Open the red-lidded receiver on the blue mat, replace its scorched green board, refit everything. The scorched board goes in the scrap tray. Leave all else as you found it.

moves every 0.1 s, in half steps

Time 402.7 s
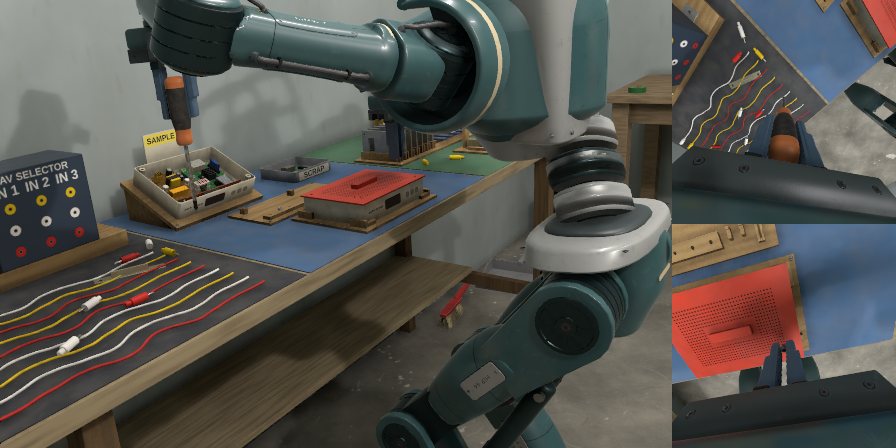C518 R526575572500600501562499578008e575509628 L439535494500600499599500487029e463504428

R536518493
R514514496
R503504498
hold
hold
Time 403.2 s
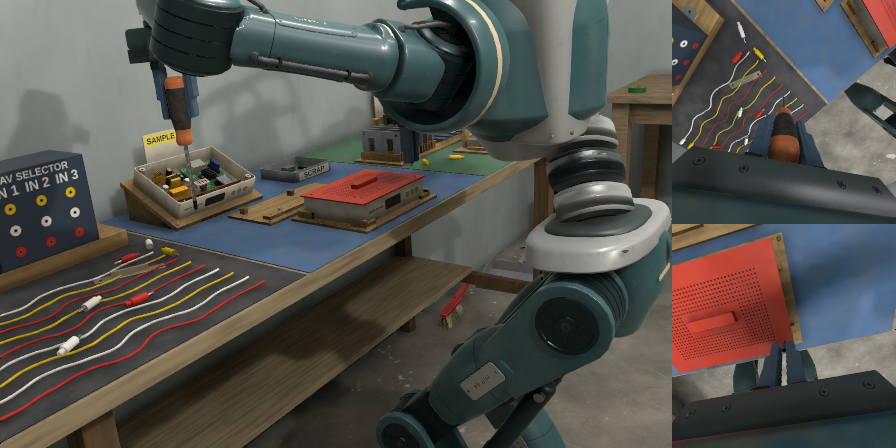C518 R531578571501600501562499578008e577510629 L439535494500600499599500487029e463504428

R504510495e498496501
R507518493498498501500
R506518494
R503516498
R502510499
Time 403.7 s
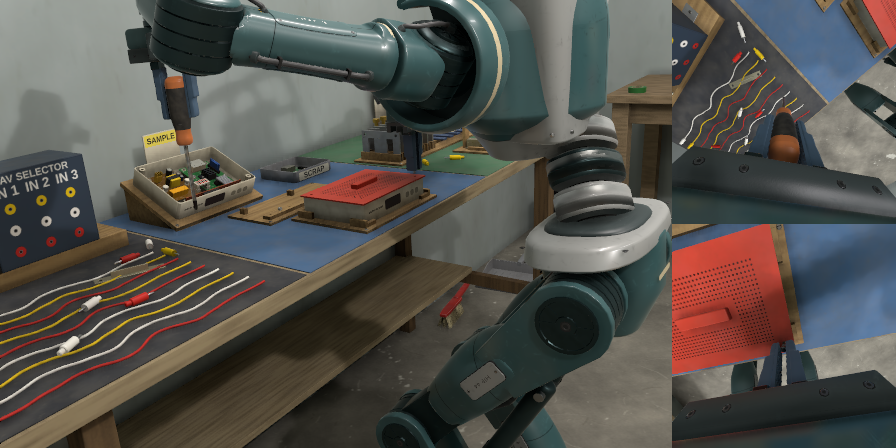C518 R532582570500600500562500579008e576512629 L439535494500600499599500487029e463504428

hold
hold
R500506500
R500512500
R500510500
hold
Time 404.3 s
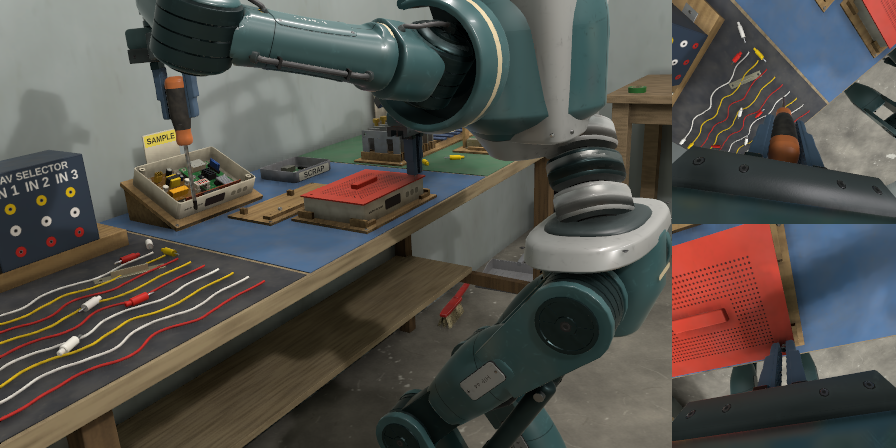C518 R532584570500600500562500579008e576513629 L439535494500600499599500487029e463504428

hold
hold
R500502500
R500504500
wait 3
R500500500500500500511
hold
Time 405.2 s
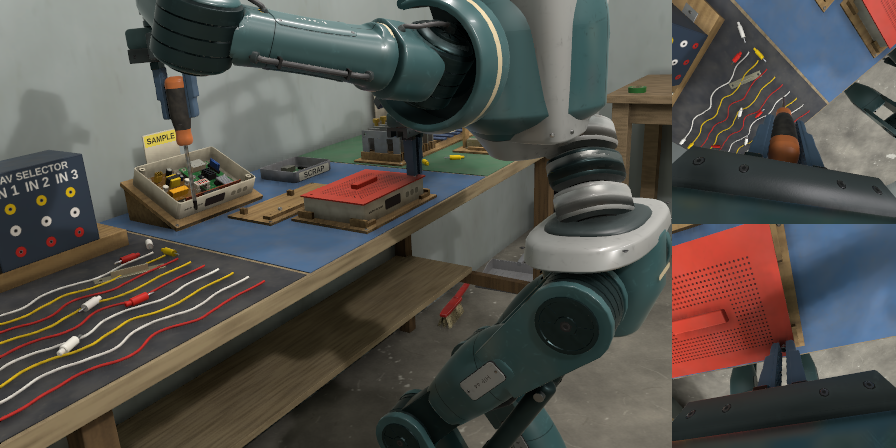C518 R532584570500600500562500579012e576513629 L439535494500600499599500487029e463504428

hold
hold
hold
hold
R497478499
R489458498
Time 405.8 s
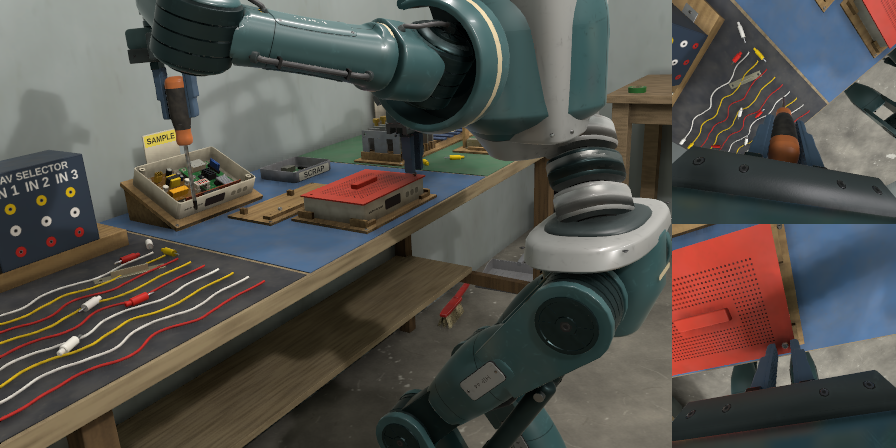C518 R532581570500600500562500579019e576512629 L439535494500600499599500487029e463504428

R454464492
R420484488
R403496488
R400500487
R401502484e430498460
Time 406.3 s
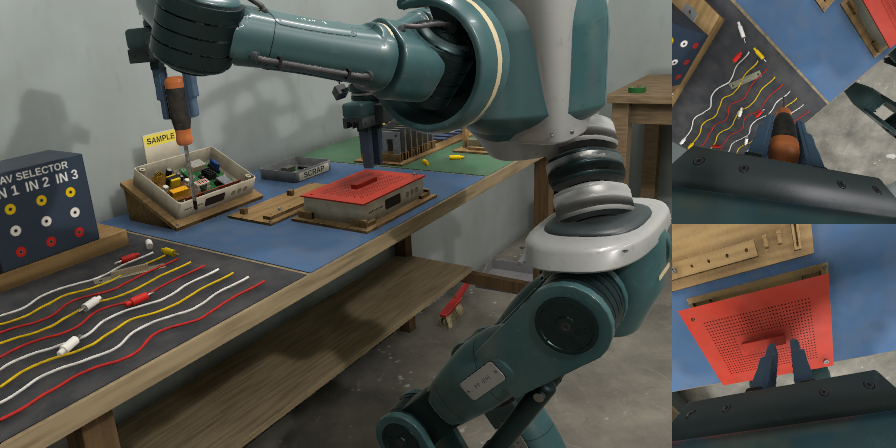C518 R509577566501600500562500579019e561511622 L439535494500600499599500487029e462504428

R399502486501500502500
R400500487
R400502487
R400502487
R400502487
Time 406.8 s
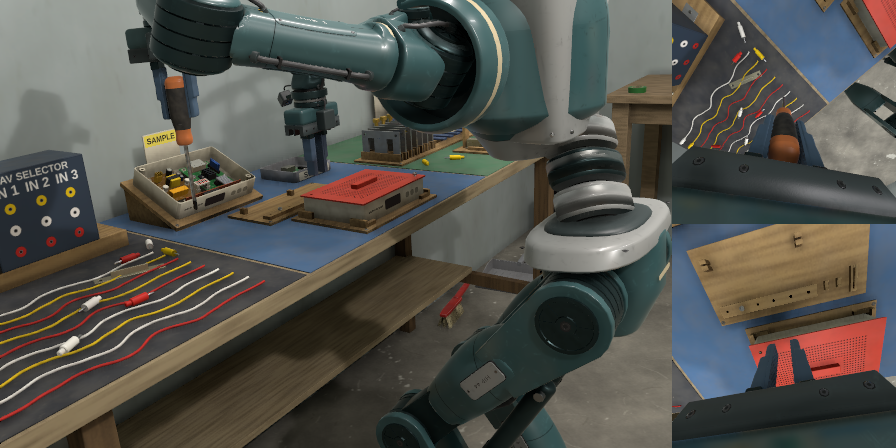C518 R481577562501600500562499579019e543512608 L439535494500600499599500487029e463504428

R400504487501500502500
R407512487
R435530493
R464548497
R486550500
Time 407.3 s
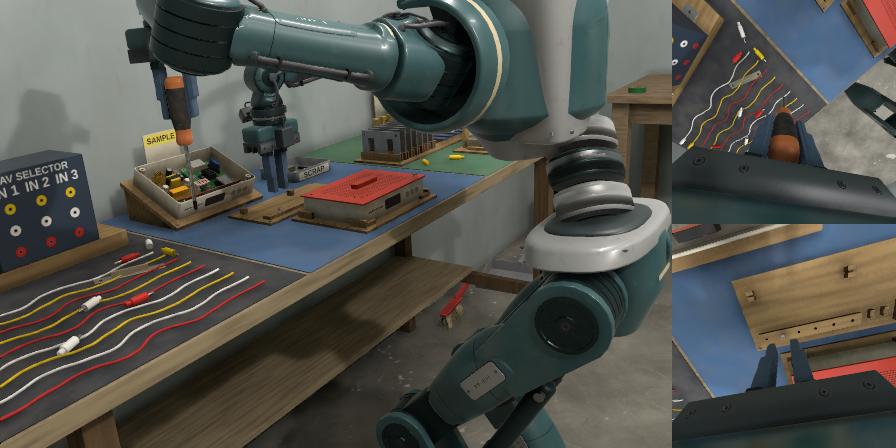C518 R464585560501600500562499579019e531519592 L439535494500600499599500487029e462504428

R496540501
R501524502
hold
hold
hold
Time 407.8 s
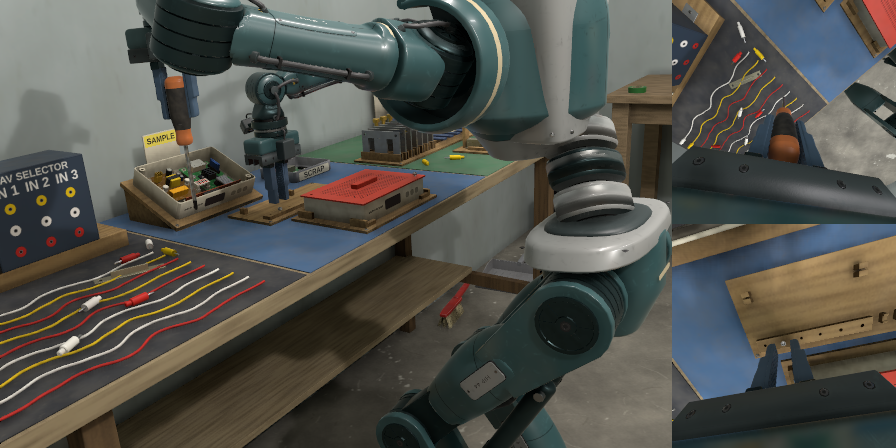C518 R464589560500600501562499579019e531522592 L439535494500600499599500487029e463504428

R498510501
R497518499
R497522499
R500518500
R500510500
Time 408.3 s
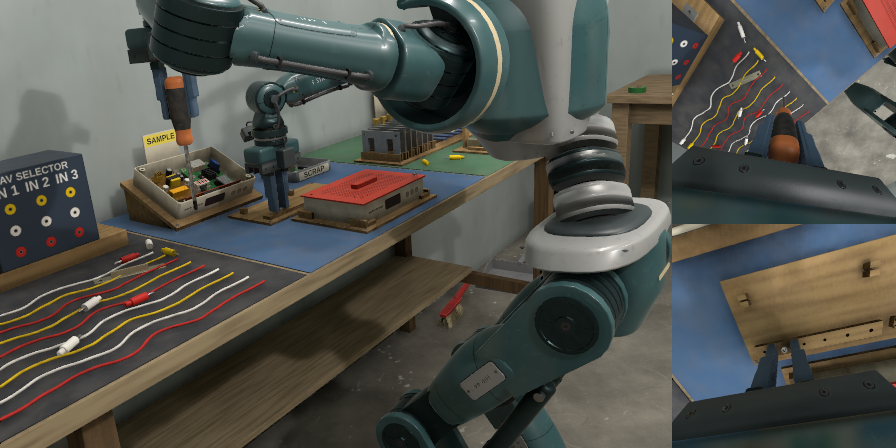C518 R463594560500600501562499579019e530525591 L439535494500600499599500487029e462504428

R500504500
hold
R500500500500502500493
hold
R500500500500500500495
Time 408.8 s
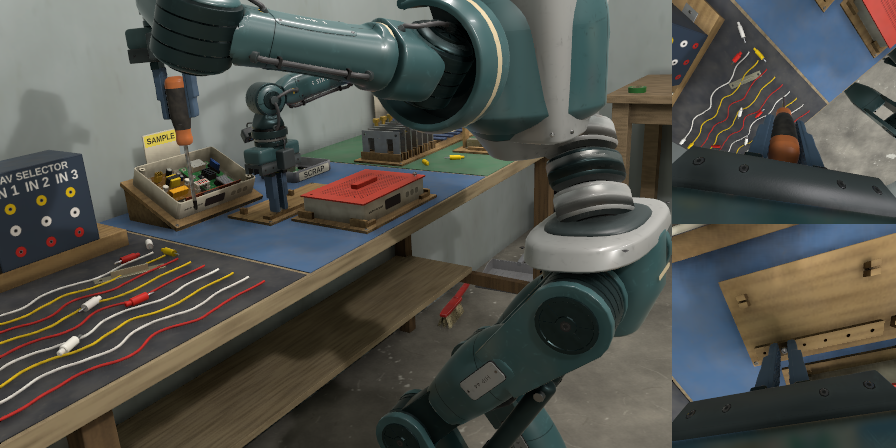C518 R463594560500600501563499578009e530525591 L439535494500600499599500487029e462504428

R500500500500500500496
R502500499500500500497
hold
R500500500500500500497
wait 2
R500494500
R500484500
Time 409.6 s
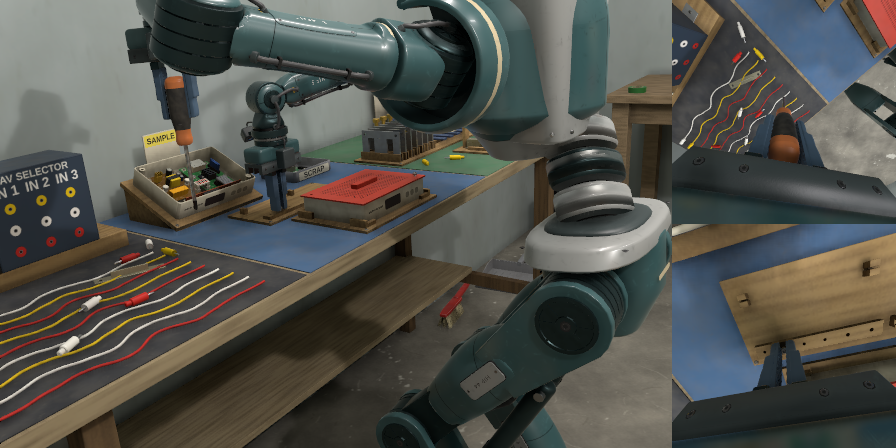C518 R463593560500600501562499578008e530525591 L439535494500600499599500487029e463504428

R500462500
R502444499
R514428493
R532424486
R554450473
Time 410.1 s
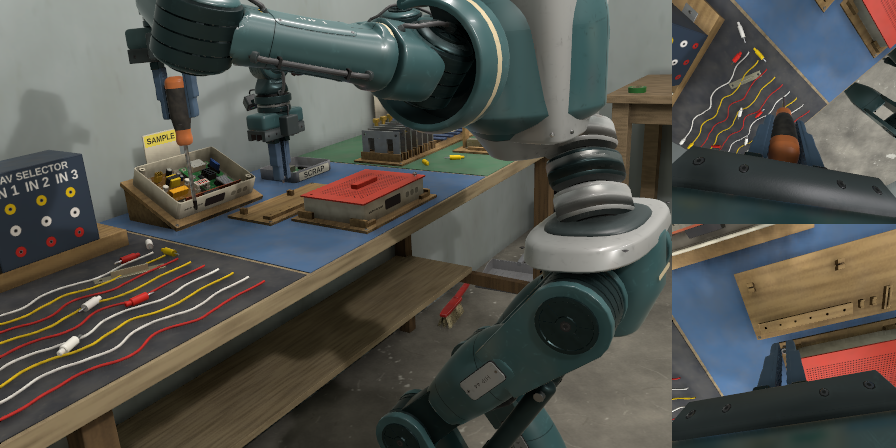C518 R468576558500600501562499578008e532516595 L439535494500600499599500487029e462504428

R570486465
R558508471
R533516485
R514514493501500497500
hold
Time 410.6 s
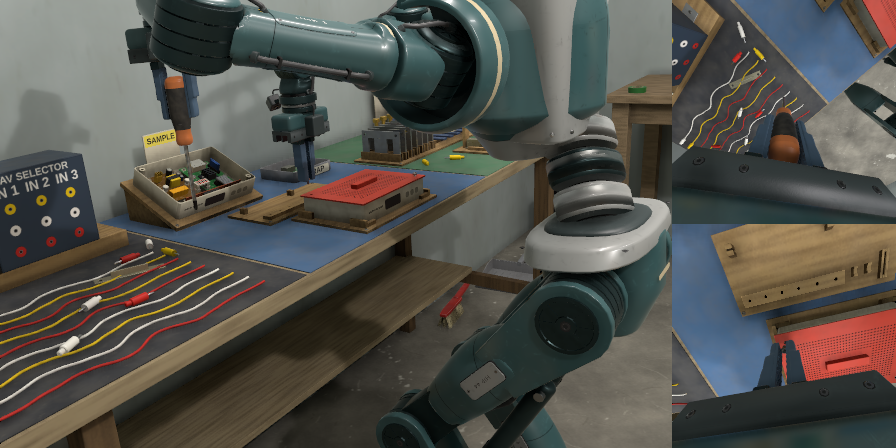C518 R479578552501600501562499578008e536514600 L439535494500600499599500487029e462504428

hold
hold
R504510499498500501500
R508518497497498502500
R506518498e502500503
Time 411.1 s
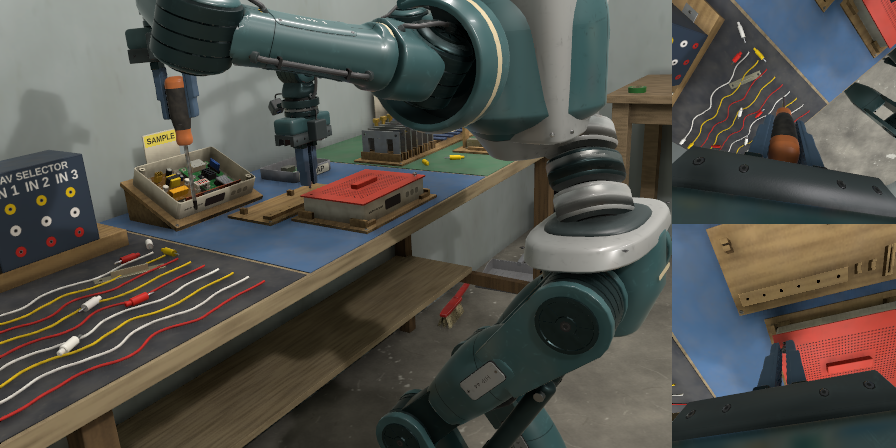C518 R480581552500600500562500579008e536515601 L439535494500600499599500487029e463504428

R503516498
hold
hold
hold
R500506500
R500514500
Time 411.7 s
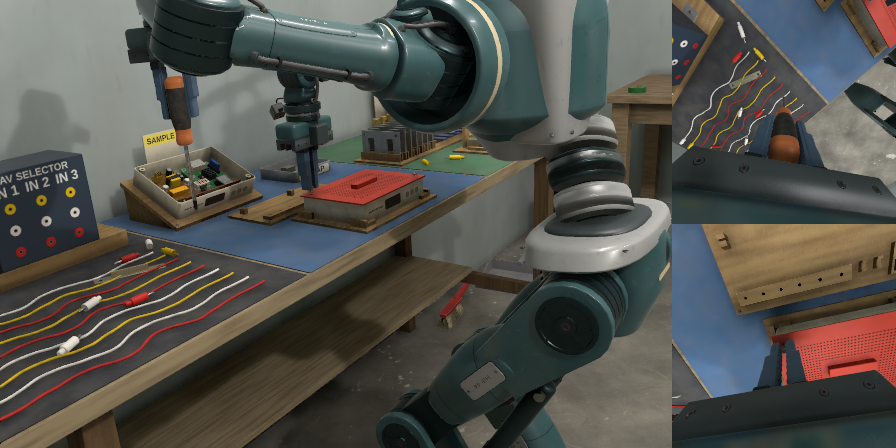C518 R480582552500600500562500579008e536515601 L439535494500600499599500487029e463504428

hold
hold
hold
R500502500
R500504500
hold
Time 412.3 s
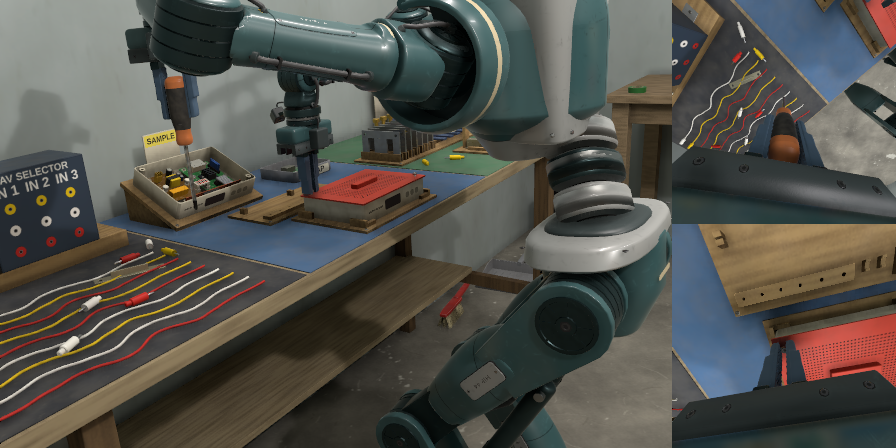C518 R480584552500600500562500579008e536516601 L439535494500600499599500487029e462504428

hold
hold
hold
R501500497500500500511
hold
R500500500
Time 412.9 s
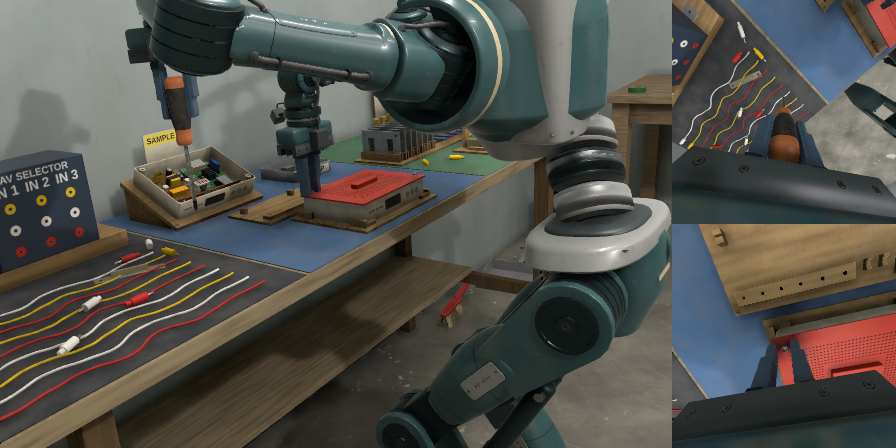C518 R480584551500600500562500579019e536516600 L439535494500600499599500487029e463504428

hold
hold
hold
R501474502498502501500 L513500520500464500500
R505450504496502505500 L528502542498430501500
R516450513487502516500 L541504562498420501500
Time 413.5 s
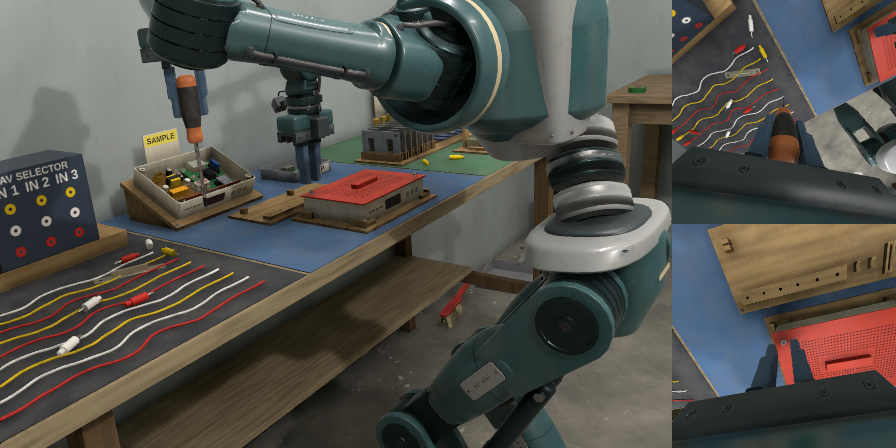C518 R481578552496600497562504578019e538513602 L443536500500600499598500520029e461503430

R528460520477502527500 L550504575500418500500e487468549
R534464526473504535500 L554504582500416500500e488462558
R537464526469506537500 L556504580498416501500e491462562
R538466525469504537500 L555504579500416500500
R537466526471504536500 L556504580500416500500
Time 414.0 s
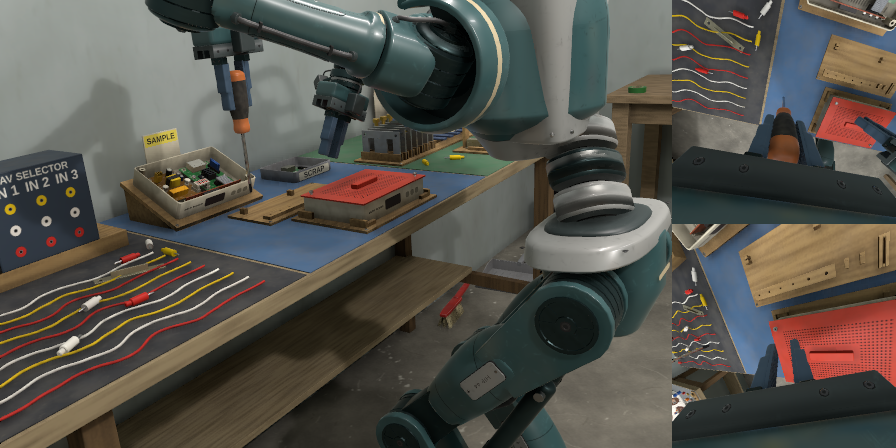C518 R491568559463589472557545569019e563515624 L457537522501600499554500584029e458493446

R533468524473504532500 L556504580500416500500
R529474522479504526500 L555504579500416500500
R522480514484504520500 L557504578500416500500e514460575
R513486508490502514500 L555506576498416501500e521460578
R506494506494500506500 L553506573498418501500e524466575
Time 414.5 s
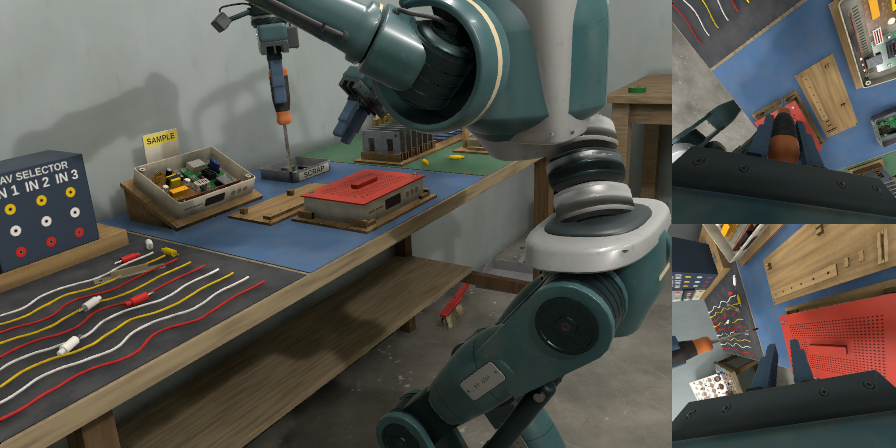C518 R497562564446575461547565559019e586521632 L471538542502600500486500599029e461483468

L549508566500418500500e526470567
L533516543500416500500
L516524521500422500500
L506518506500452500500
hold
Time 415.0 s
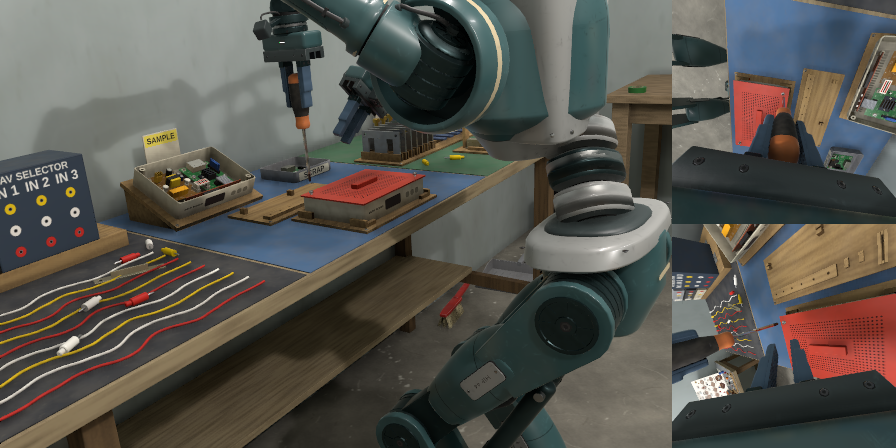C518 R497562564446574460547566559019e586522632 L479543552502600501426501568029e466478479

L500498500500498500500
hold
hold
L499500498
L501508497
L501520494
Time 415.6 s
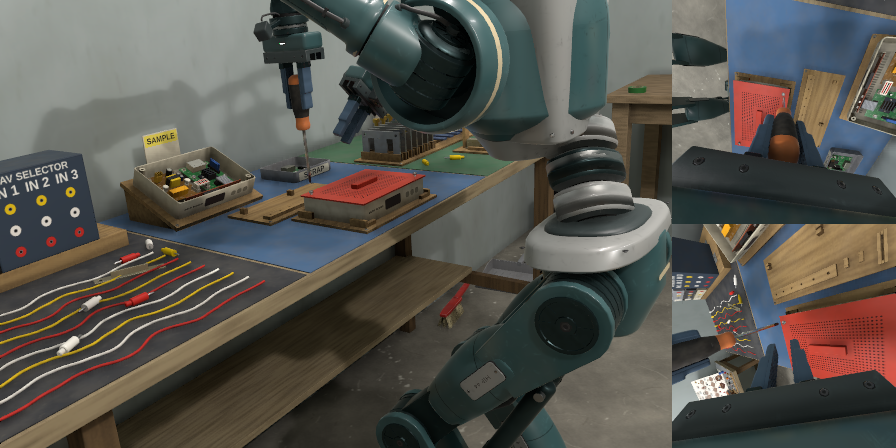C518 R497562564446574460547566559019e586522632 L479544552502600501426501568029e465478479

L501526494
L502524496
L502516499500498500500
hold
L500506500
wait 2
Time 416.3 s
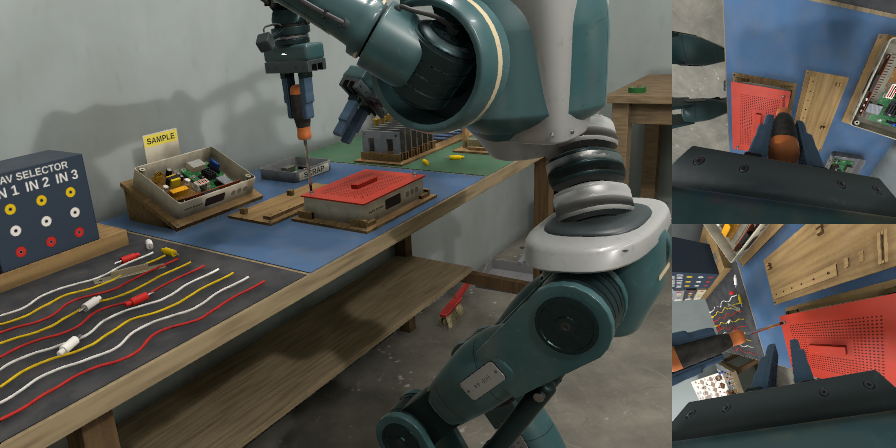C518 R497562564446574460547566559019e586522632 L479548551501600501426500567029e464479479

L500506500500550500500
R500500500 L499506503502600499500
L499508503502618499500
L499508503502620499500e484528506
L501508502502620499500e486526504
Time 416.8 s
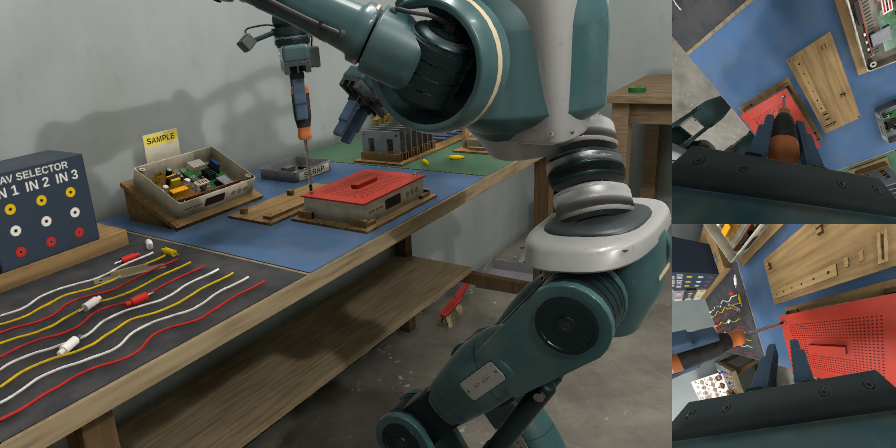C518 R497562564446574460547566559019e586522632 L479548552501600500498500600029e461485479

L501508502502618499500e486528504
L501508502501618497500e487530506
L501508502501620497500e489528505
L503508501502620499500
L503506501502620499500
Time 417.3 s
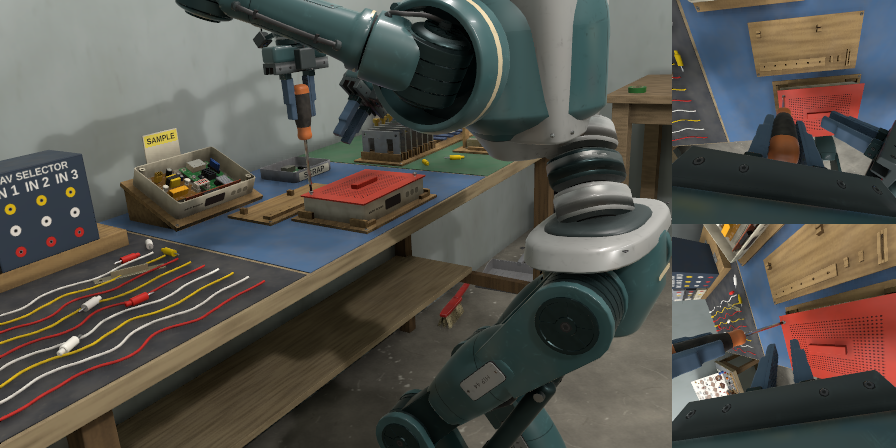C518 R497562564446574460547566559019e586522632 L480548552501600500589500546029e458492481

L502506499502620499500
L502506499502620499500
L503506498502618499500e492522503
L503506498500618500500
L502506496500620500500
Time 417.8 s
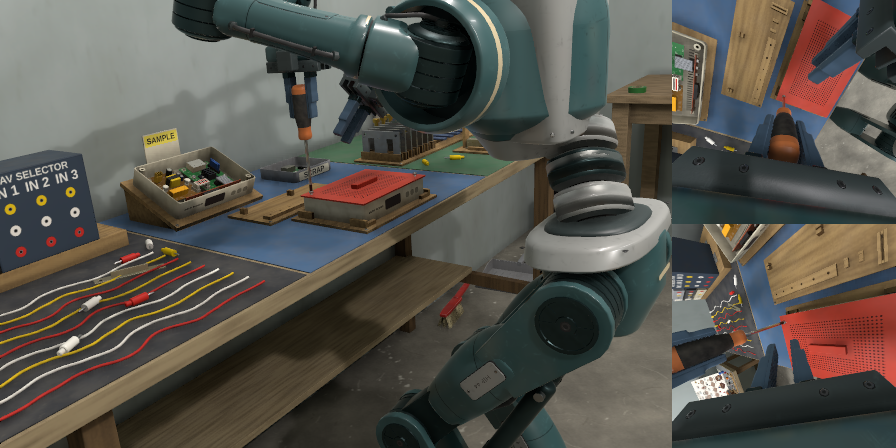C518 R497562564446574460547566559019e586522632 L481548552500600500586500449029e456498482

L501506497501620497500e493518497
L499506496501620497500
L499506496500620500500
L499506496500620500500
L498506497502618499500
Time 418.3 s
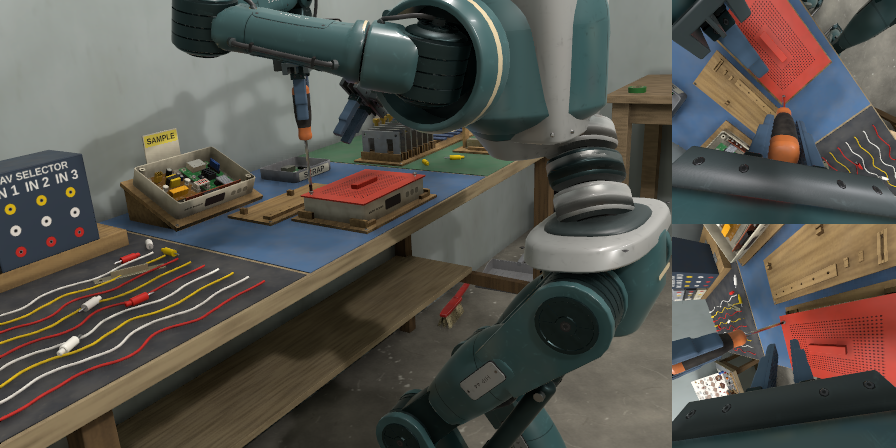C518 R497562564446574460547566559019e586522632 L481548551499600501480501402029e454503482

L498506497502618499500e495518496
L498506497500620500500
L498506497500620500500
L496506498500620500500
L496506498502620499500e497514499
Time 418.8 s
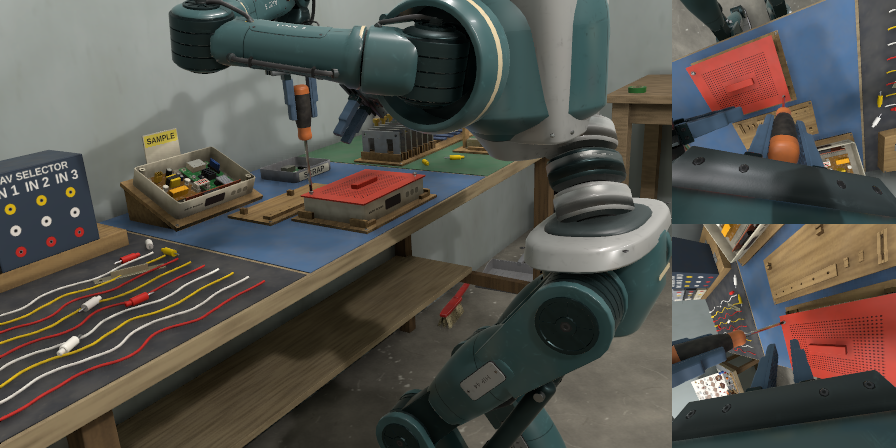C518 R497562564446574460547566559019e586522632 L480548551500600502403501475029e453508481

L497506499500610500500
L497506499500570500500
hold
hold
hold
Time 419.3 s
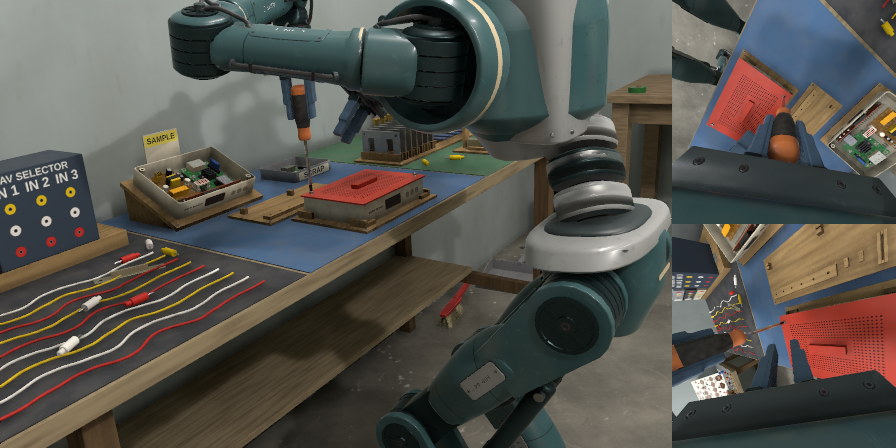C518 R497562564446574460547566559019e586522632 L480548551501600502404500527029e453510481

L500496500497482499500
L500488500497458499500
L502488499498424501500
L504494499498396501500
L504498502498386501500e504478499
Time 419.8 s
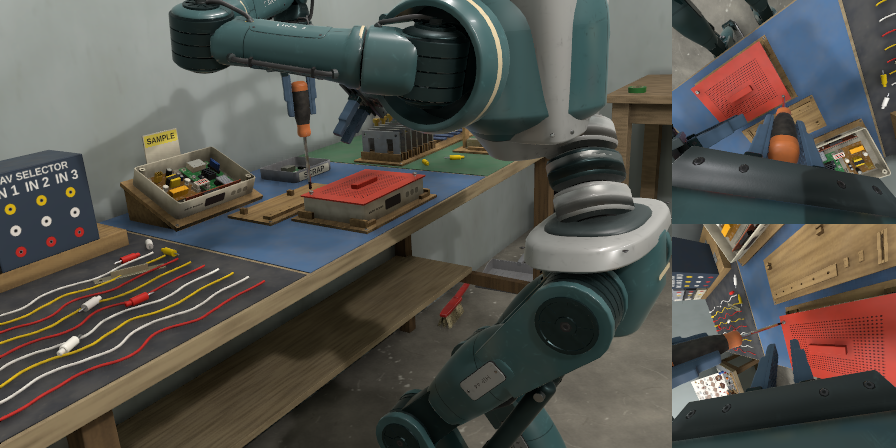C518 R497562564446574460547566559019e586522632 L480547551500600501401501485029e453507482

L502498503498384501500
L503498501499382498500
L501500502500382500500
L502500503498382501500e506478501
L502500503497382499500
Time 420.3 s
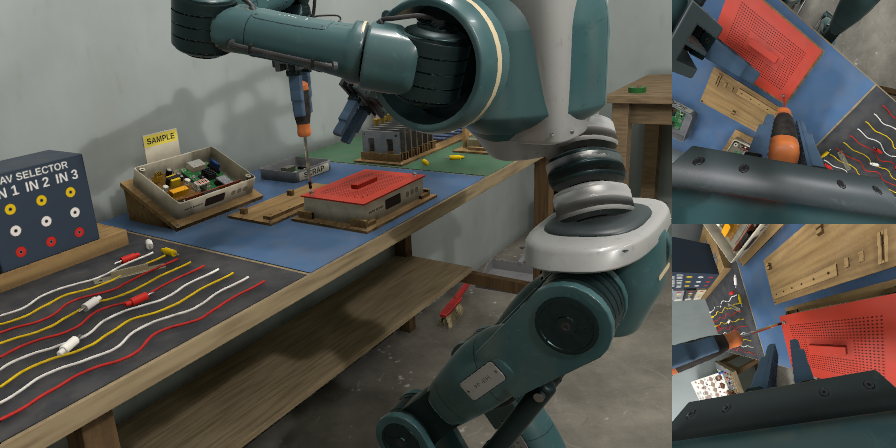C518 R497562564446574460547566559019e586522632 L481546551500600500481500402029e455502482

L499498503498382501500
L499500503498382501500e507478500
L499500503498382501500
L498498504498382501500
L497500502500382500500
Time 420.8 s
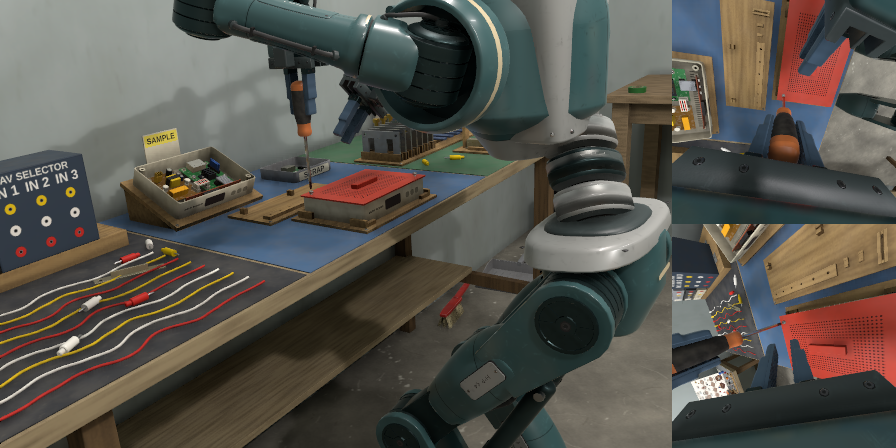C518 R497562564446574460547566559019e586522632 L481546552500600499580500440029e457496482

L498500501498384501500e508476494
L497500499498384501500
L498498501498382501500
L497498499498382501500
L497500499498382501500e511474495
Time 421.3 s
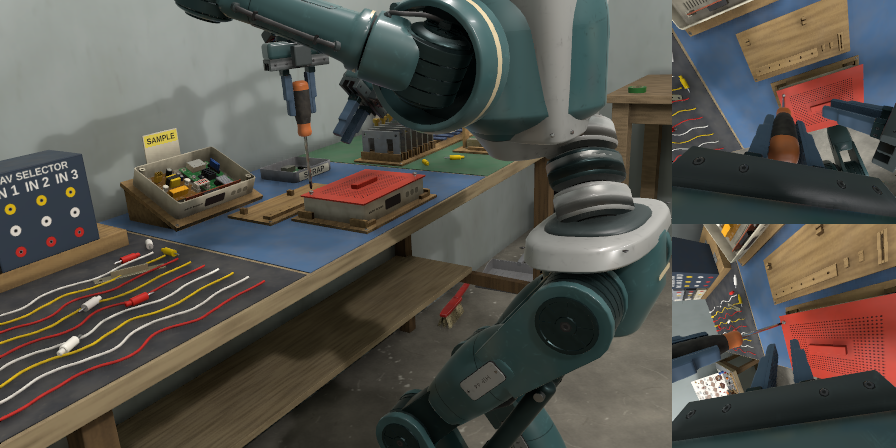C518 R497562564446574460547566559019e586522632 L480546552501600499589499546029e459491481

L498500497498382501500
L498502497498388501500
L499510498499412498500
L500516500500450500500
L500512500500520500500e499502503
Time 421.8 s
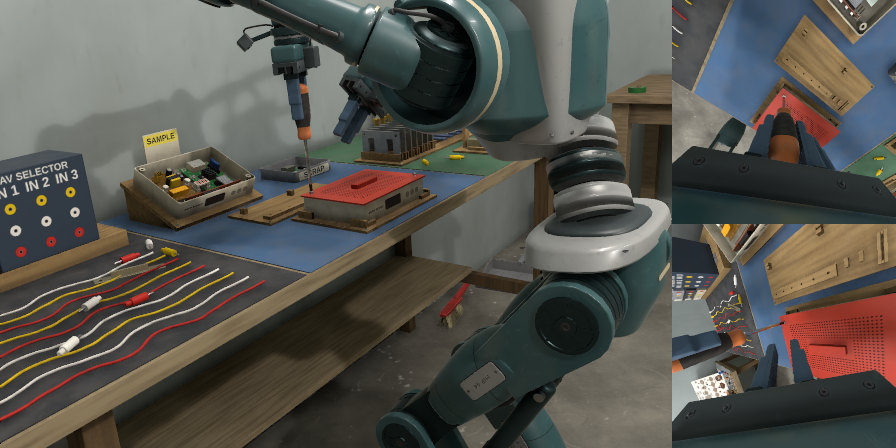C518 R497562564446574460547566559019e586522632 L479548552502600500522499598029e461486479

L501506502500584500500
L501506502500612500500
L501506502502618499500
L502506499502618499500
L503506501502618499500e491522504
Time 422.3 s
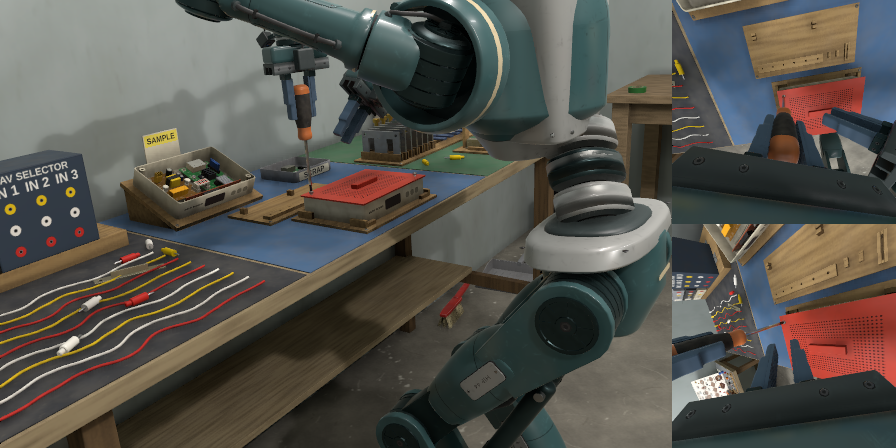C518 R497562564446574460547566559019e586522632 L480548552501600500592500539029e458492481

L503506501502618499500
L502506499502618499500
L502506499502618499500
L502506499502618499500e494520502
L501506497502618499500
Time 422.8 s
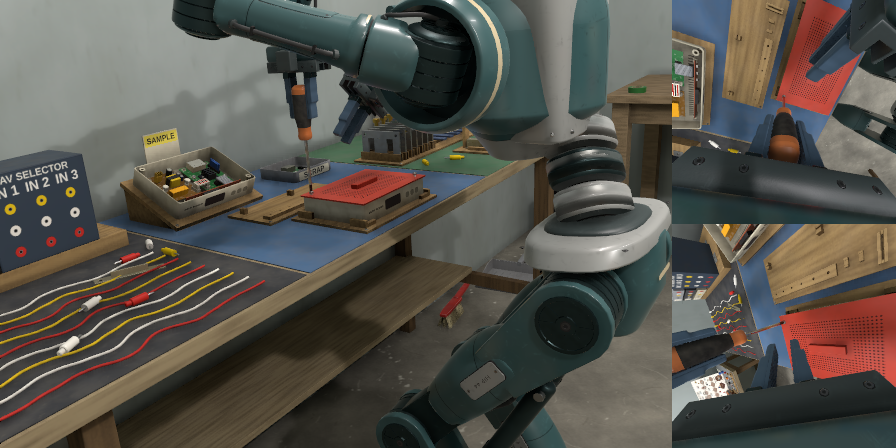C518 R497562564446574460547566559019e586522632 L481548552500600500577500436029e456497482

L501506497502618499500
L501506497502618499500
L499506496502618499500
L499506496502618499500e494520499
L498506497500618500500
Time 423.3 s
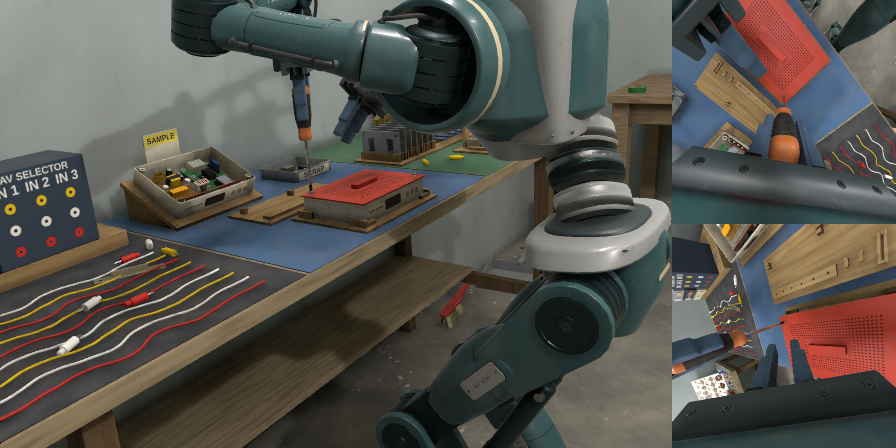C518 R497562564446574460547566559019e586522632 L481548551499600501478501403029e455502481

L498506497500618500500
L498506497499618498500e496518501
L496506498500618500500
L496506498502620499500
L496506498502620499500
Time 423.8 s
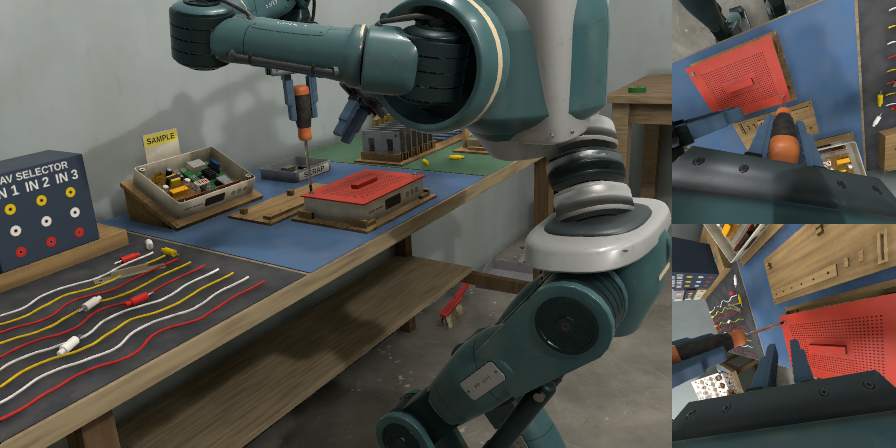C518 R497562564446574460547566559019e586522632 L480548551500600502403501476029e453507481

L497506499500610500500e497512499
L497506499499568498500
L497506499499526498500
hold
hold
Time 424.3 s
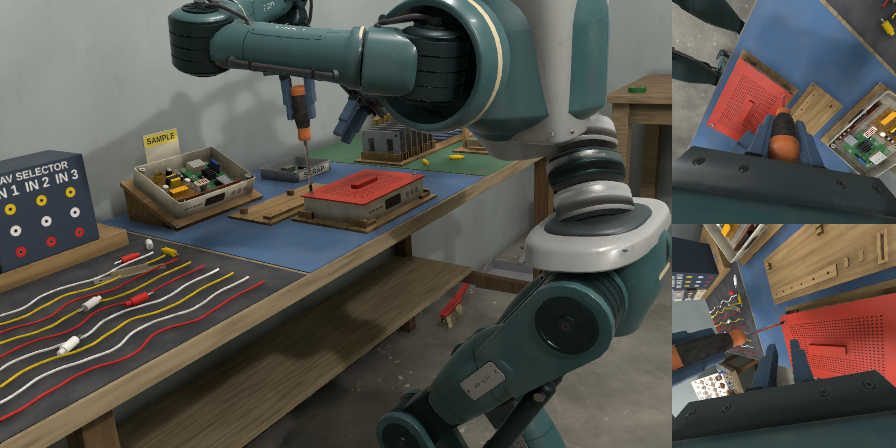C518 R497562564446574460547566559019e586522632 L480548551501600502404501528029e453509481

L502496499498482501500
L502488499498458501500
L502488499497426499500
L503494501497396499500
L502498503498384501500e503480498
